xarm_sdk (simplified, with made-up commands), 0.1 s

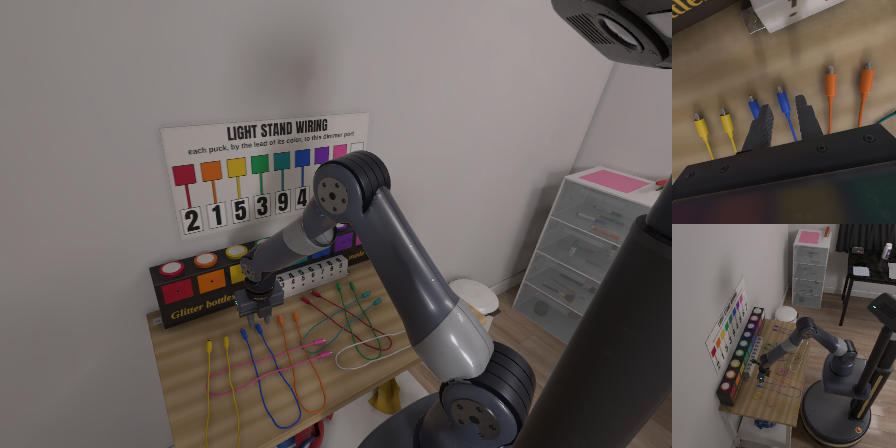R 569 174 37, 20 -1 -98, -5 -100 0, 30. Base. Camera -84 386 712, 73 -49 -49, -53 -85 5
arm.set_servo_cartesian([569.2, 174.3, 37.0, -179.9, -11.6, -3.1])
arm.set_gripper_position(236)
base.move(0.0, 0.0, 0.0)

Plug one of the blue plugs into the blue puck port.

arm.set_servo_cartesian([569.5, 174.4, 21.2, -179.9, -11.6, -3.1])
base.move(0.0, 0.2, 0.0)
